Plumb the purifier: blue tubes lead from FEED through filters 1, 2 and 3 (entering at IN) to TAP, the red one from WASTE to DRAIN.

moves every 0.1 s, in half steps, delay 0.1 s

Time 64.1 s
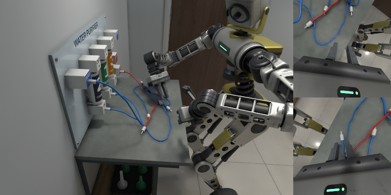C534 R529643459534580451418500442021e546624543 L543635405483583554596500529030e617581343

hold
hold
R508520490500502500505
R517538479500506500500e518526489
R522546474
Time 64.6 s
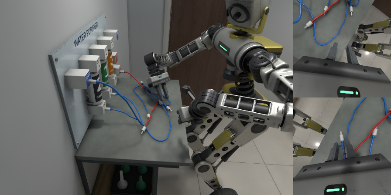C534 R529645459534580451418500443024e546625543 L543635405483583554596500529030e617581343

R518542473
R513532480500502500500
R507520488
hold
hold
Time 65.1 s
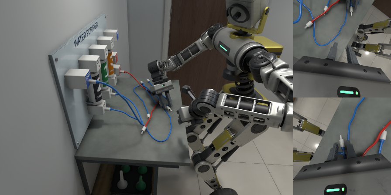C534 R533653453532580449416499445026e550630541 L544634405483583553596500529030e617581343

R501508498501500498474
hold
hold
hold
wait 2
R506502500
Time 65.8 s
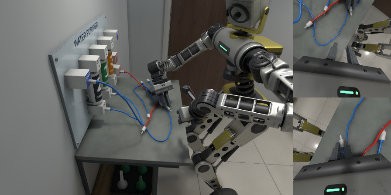C534 R533653453532580449416499446013e550630540 L544635405483583554596500529030e617581343

R511498503
R517498508
R519498512500498500500
R514502507
R505504503500500500510
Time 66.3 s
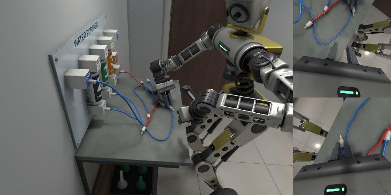C534 R536653454533580450417500445013e551630542 L543635405483583554596500529030e617581343

R500502500500500500509
R500502500
R500506500
R500508500
R500508500
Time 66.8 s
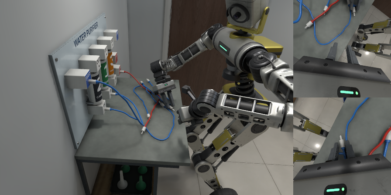C534 R536653454533580450417499445022e551631543 L544635405483583554596500529030e617581343

hold
hold
R500506500
R500504500501500498528
hold
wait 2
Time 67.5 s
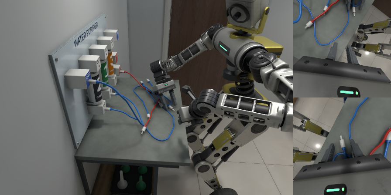C534 R537653454534580450417500445050e551631543 L544635405483583554596500529030e617581343

R498502500
R498488500
R498474499
R500476498
hold
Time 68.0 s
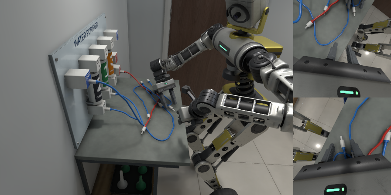C534 R536651454533580450417500445050e550630542 L543635405484583554596500529030e617581343

R500498500
R500498500500500500472
hold
R500500500
hold
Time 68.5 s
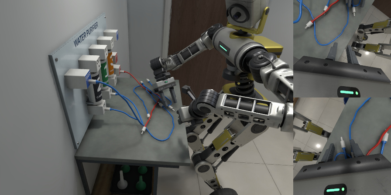C534 R536649454534580450417500445050e550629542 L543635405483583554596500529030e617581343

hold
hold
hold
hold
R502510500
R502522500
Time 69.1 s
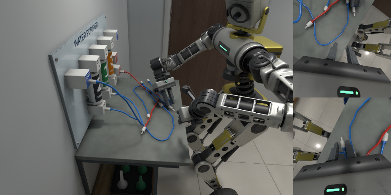C534 R536649454533580450417500445022e550629542 L543635405483583554596500529030e617581343

R502526501
R500522502
R500512500
R498504499
hold
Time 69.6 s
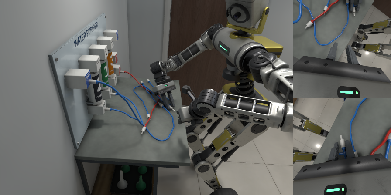C534 R537654454534580450417500445022e551631543 L543635405483583554596500529030e617581343

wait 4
R502498500
hold
hold
hold
R500502500500500500478
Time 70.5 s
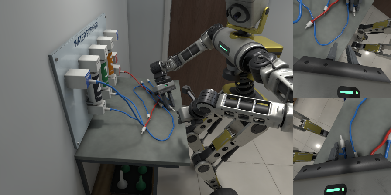C534 R537654454534580450417500445022e551631543 L543635405483583554596500529030e617581343

hold
hold
hold
hold
hold
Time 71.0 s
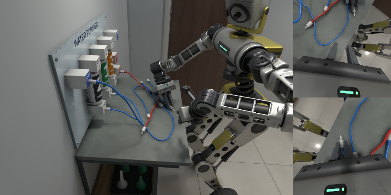C534 R537654454534580450417500445012e551631543 L543635405483583554596500529030e617581343

R495476505500502502500
R488452511500504502500
R477442516500516500500
R470450520500528498500e499492519
R468468519498536499500
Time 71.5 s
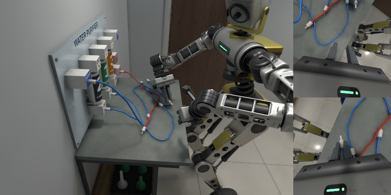C534 R533645457529580447412500452011e549628544 L543635405483583554596500529030e617581343

R469486514498538500500
R469496514500538500500
R469496514500538500500
R469496514498538500500
R467494515498538500500
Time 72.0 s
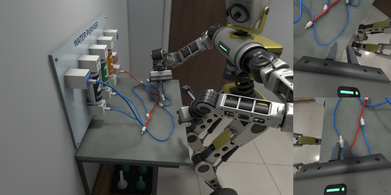C534 R525641461509579440401500485011e552629550 L543635405483583554596500529030e617581343

R467496517498538500500
R469496516500538500500
R469496516498538500500
R467496517498538500500
R467496517498538500500
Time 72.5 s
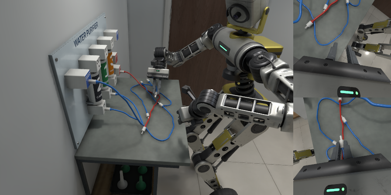C534 R516640465487578439402500520012e555630554 L543635405483583554596500529030e617581343

R467494517500540500500e507510496
R470494518500540500500
R470496518500538500500
R470496520498538500500
R468494521499538502500
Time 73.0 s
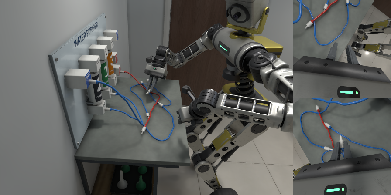C534 R508639470466578447416500554012e556632554 L543635405483583554596500529030e617581343

R468494521500538502500
R470496520500538500500
R470496520500538500500
R470496520500538502500
R470494520500538502500
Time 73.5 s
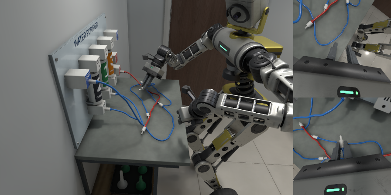C534 R499637476449577462440500580012e556633552 L543635405483583554596500529030e617581343

R471496522499538502500e490496486
R471496522499538502500e481482499
R472496521500538500500e470468505
R473494523500540500500e466462505
R472496521500538500500e468462502
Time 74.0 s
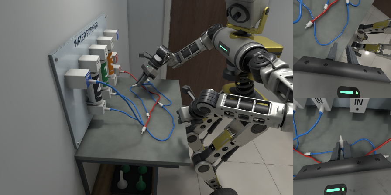C534 R492636481438576482472500596012e552629550 L543635405483583554596500529030e617581343

R467496523500538502500e467460500
R463496524500536502500e468458496
R457500519500530500500e472460495
R454502514500522500500e476464494
R463504507e483474498
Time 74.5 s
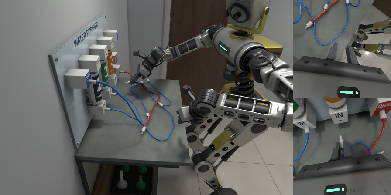C534 R483636487435576501501500600012e544619549 L543635405483583554596500529030e617581343

R476502504e490484502
R488500503500500500500e497492503
Re498496500
hold
hold
hold
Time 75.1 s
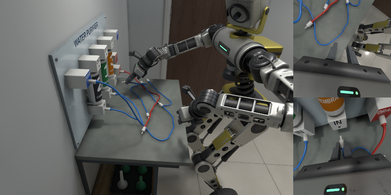C534 R477636488435576504506500600011e541614549 L543635405483583554596500529030e617581343

R490500501
R478502504e492484502
R472500503e488474503
R472500503e490480501
R471500501
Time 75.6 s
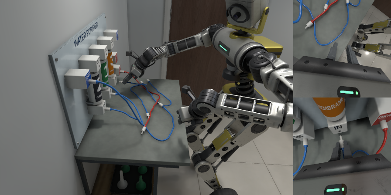C534 R472636489435576505506499600011e539611549 L543635405483583554596500529030e617581343

R473500501
R471498501
R468500502499500502500
R459500502500500506500
R455500503500500508500e492486494
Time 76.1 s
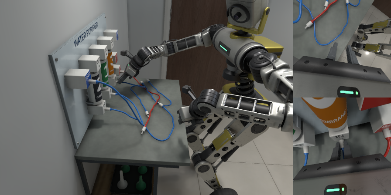C534 R466636489435576504506500600011e538609547 L544634405483583554596500529030e617581343

R453498504e493484498
R464498503
hold
hold
hold
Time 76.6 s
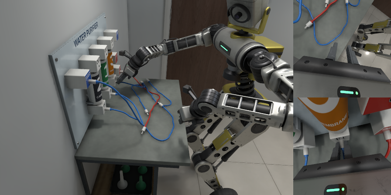C534 R465636489436576505507499600012e537607546 L544634405483583553596501529030e617581343

hold
R486500502498500507500
R504500501499500504500
R508500500499500502500
hold
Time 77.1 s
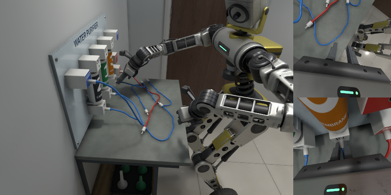C534 R465636489435576505506500600012e537608547 L543635405484583554596500529030e617581343

hold
hold
R506500499500500500516
hold
hold
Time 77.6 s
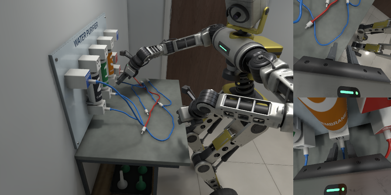C534 R466636489435576504506500600028e537608548 L543635405483583554596500529030e617581343

hold
hold
hold
R518480499
R536458497
R559444489500494500500
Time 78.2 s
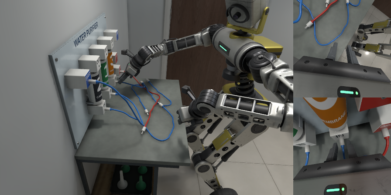C534 R469633489435576504506500600028e537608548 L543635405484583554596500529030e617581343

R577448478500486500500e499478521
R591470467500476498500e500476525
R596494457501466498500e503490520
R599508452501462498500
R599512450501462498500
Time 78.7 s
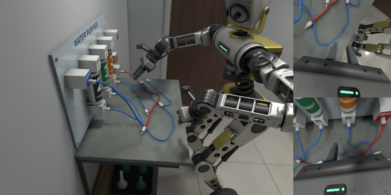C534 R491625481436576491486500599028e538604553 L543635405484583554596500529030e617581343

R594512449501462496500
R592514448501460496500
R581514444501460498500
R565514440500462498500
R547518434501462498500
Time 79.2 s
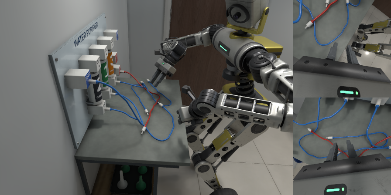C534 R514628467444577470452499588028e538607552 L543635405483583554596500529030e617581343

R531520428501462498500
R513522422501462498500
R495524417500460498500
R480526412500460498500
R468526409501462498500
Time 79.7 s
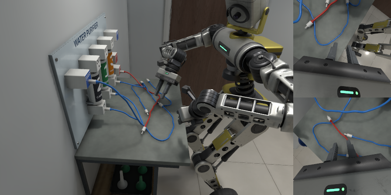C534 R519634448458579455427500568028e537609542 L543635405483583553596500529030e617581343

R464526408502462500500
R465526410500464500500
R468522424500468500500
R474516440500474500500
R482510461500484500500
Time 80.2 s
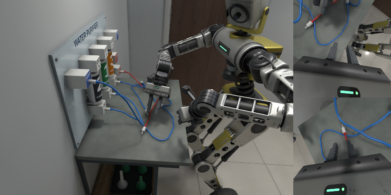C534 R510641423477580444407500538028e535608526 L543635405483583553596500529030e617581343

R490506478500492500500
hold
R498500499
hold
hold
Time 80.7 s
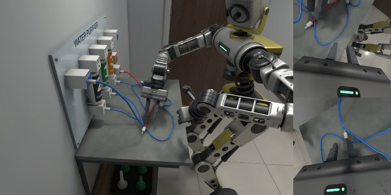C534 R509642419481580443405500532028e535607520 L543635405483583554596500529030e617581343

hold
R492510484500500500493
R481522468
R475530465
R471532474
R476534477
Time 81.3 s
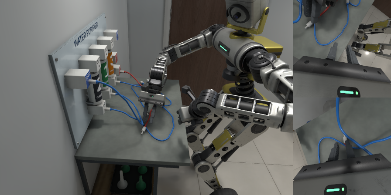C534 R505646414481580443405500532021e536607514 L543635405483583554596500529030e617581343

R482534478
R490526484
R496516491
R500508502
R504504509
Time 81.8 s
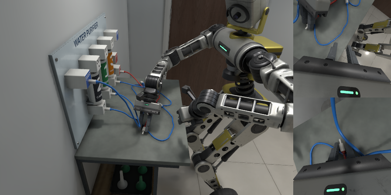C534 R501654409481580443405500532021e538609507 L543635405483583554596500529030e617581343

R503502512
R502500508500502500500
hold
R500502502
hold
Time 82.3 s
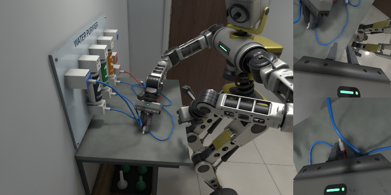C534 R502654411480580443406500533021e538610510 L543635405483583554596500529030e617581343

hold
hold
R502500508
R503500514
R505500511
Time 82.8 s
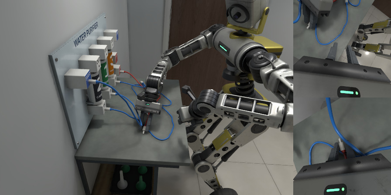C534 R502654412480580443406500533022e538610511 L543635405483583554596500529030e617581343

hold
hold
R500500500500500500479
hold
hold
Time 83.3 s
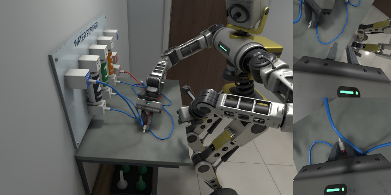C534 R502654413480580443406500533014e538610512 L543635405483583554596500529030e617581343

hold
hold
hold
R503482514
R511462528
R519446543500504500500
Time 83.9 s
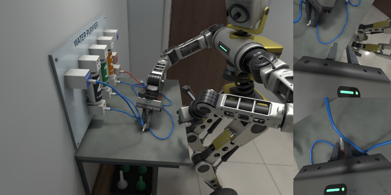C534 R503653414480580443406500533013e537610514 L543635405483583554596500529030e617581343

R527442549500510500500
R528438563498520500500
R525436574498528500500
R516442579498532500500
R507452577498536500500
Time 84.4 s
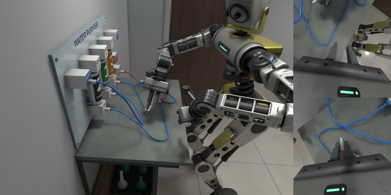C534 R509637429472579445411500546013e534606530 L543635405483583554596500529030e617581343

R503456576498538500500
R501456576498538500500
R495458578499538502500
R490460581499540502500
R482464581499540502500
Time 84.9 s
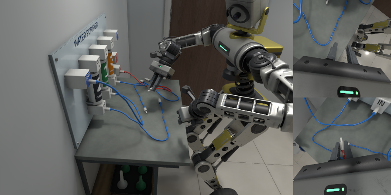C534 R510624452452577458434500575013e534603543 L543635405483583554596500529030e617581343

R476468583499538502500
R468470585500538502500
R462474586500538502500
R456476586499538502500e511478543
R452476589499538502500
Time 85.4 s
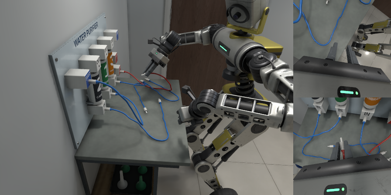C534 R502615475439575477464500593013e536600554 L543635405483583554596500529030e617581343

R452478589500538502500
R450480589500538502500
R446480586501536504500
R440484579501534504500
R438494555500524502500
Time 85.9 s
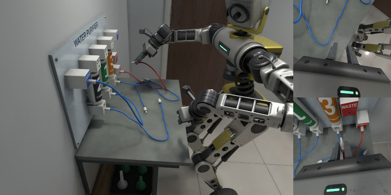C534 R490610496433574496495500600013e540595564 L543635405483583554596500529030e617581343

R440502530500512500500
R457504511
R476504502500500502500
R490502501
hold
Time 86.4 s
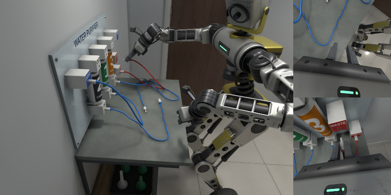C534 R476610504432573505507500600013e540594564 L543635405483583554596500529030e617581343

R500500500
hold
hold
R490500501500500498500
R478500504499500496500
R472500503
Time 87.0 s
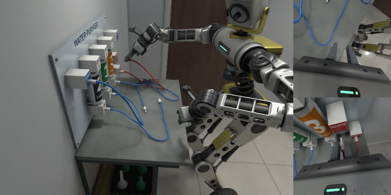C534 R475610504433574504506500600013e540594564 L543635405483583554596500529030e617581343

R470498504
R474498503
R474500503
R469500502
R465500501500500502500
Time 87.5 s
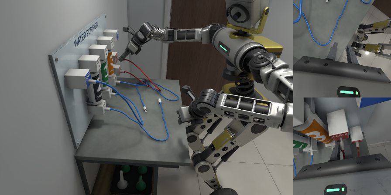C534 R468610505433575504506500600013e538593562 L543635405483583554596500529030e617581343

R471498501
hold
hold
R492498502499500504500
R500498500499500502500
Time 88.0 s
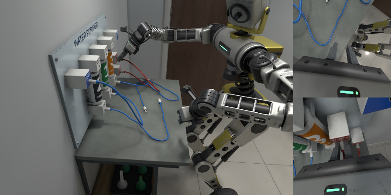C534 R466610505434575505506499600013e538593560 L544634405483583554596500529030e617581343

R502498500
R502498500500500502510
R502498500500500502507
hold
hold
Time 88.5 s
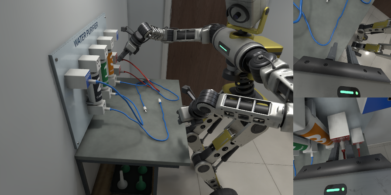C534 R466610505433574505506500600020e538593561 L543635405483583554596500529030e617581343

hold
R506502500
R512502499
R510500499
hold
hold
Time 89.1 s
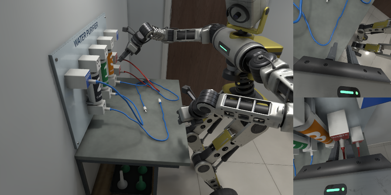C534 R468610505433574504506500600020e538593561 L543635405483583554596500529030e617581343

R500500500500500500480
hold
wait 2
R498500500
R484500502
R468500502499500504500
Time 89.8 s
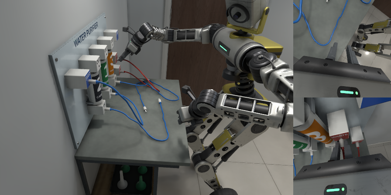C534 R468610505433574505506500600013e538593561 L543635405483583554596500529030e617581343

R457500503
R452500504500500508500
hold
R462498504
hold
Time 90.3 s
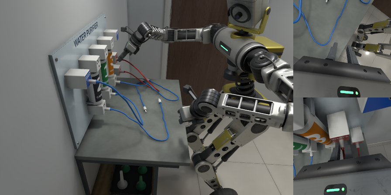C534 R466610505435576505506499600013e538593560 L544634405483583554596501529030e617581343

hold
R484498502498500509500
R502498501497500505500
R506498500
R506498499
hold
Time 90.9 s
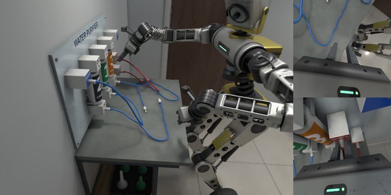C534 R466610505434575504506500600013e538593561 L543635405484583554596500529030e617581343

R506498499
R506498499500500500515
hold
hold
hold
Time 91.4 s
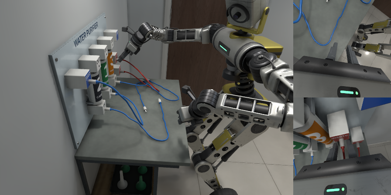C534 R467610505433575504506500600028e538593561 L544635405483583554596500529030e617581343

hold
hold
R516480500
R535462499
R557456506500508498500
R574466514501516496500e504472516
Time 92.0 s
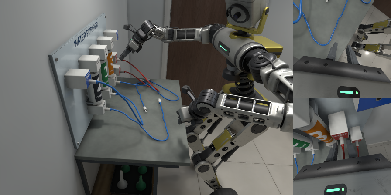C534 R471606505433574504506500600028e538592562 L543635405484583554596500529030e617581343

R579496525500526494500e508464525
R573530535498534492500e514462530
R568552538498536490500e515472527
R563558538498536490500e515480525
R558562535498538492500e511486520
